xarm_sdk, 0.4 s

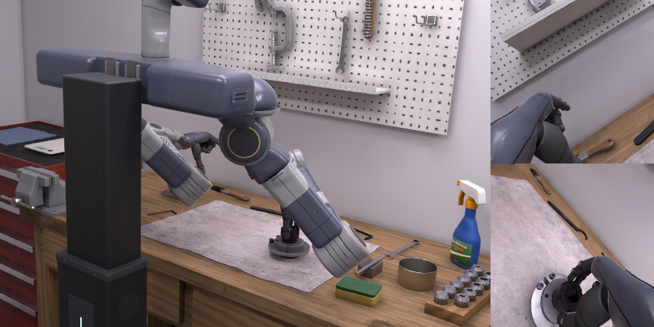R 430 -113 74, -1 0 -100, 95 32 -1, 53, tips 15 13 124, 24 81 125, 7 81 126, -9 40 66, -21 39 59. L 600 299 162, 58 -22 -78, -79 10 -61, 69, tips 15 10 123, 15 -104 124, 6 -43 75, -10 -41 67, -21 -39 59. Base. Camera -932 -956 677, 78 57 -26, 60 -80 4
right.set_servo_cartesian([429.8, -112.7, 73.8, -179.5, -0.3, 108.7])
right.set_gripper_position(469)
right.move_thumb(14.6, 12.6, 124.5)
right.move_index(23.9, 80.6, 125.5)
right.move_middle(6.6, 80.6, 125.6)
right.move_ring(-9.5, 40.2, 66.2)
right.move_little(-21.5, 39.0, 59.4)
left.set_servo_cartesian([600.3, 299.4, 161.6, -142.2, -6.6, -102.3])
left.set_gripper_position(607)
left.move_thumb(14.8, 10.0, 123.5)
left.move_index(14.9, -103.8, 124.3)
left.move_middle(6.3, -43.4, 74.5)
left.move_ring(-9.7, -40.5, 66.6)
left.move_little(-21.4, -38.9, 59.4)
base.move(0.0, 0.0, 0.0)

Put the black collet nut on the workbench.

right.set_servo_cartesian([430.6, -112.5, 74.0, -179.4, -0.1, 60.5])
right.set_gripper_position(280)
right.move_thumb(14.6, 17.6, 124.5)
right.move_index(23.9, 75.6, 125.5)
right.move_middle(6.6, 74.6, 125.6)
right.move_ring(-9.5, 40.2, 66.1)
right.move_little(-21.3, 39.0, 59.4)
left.set_servo_cartesian([600.7, 299.9, 161.3, -142.2, -6.6, -102.3])
left.set_gripper_position(609)
left.move_thumb(14.7, 10.0, 123.5)
left.move_index(14.8, -104.0, 124.6)
left.move_middle(6.3, -43.4, 74.4)
left.move_little(-21.2, -38.9, 59.4)
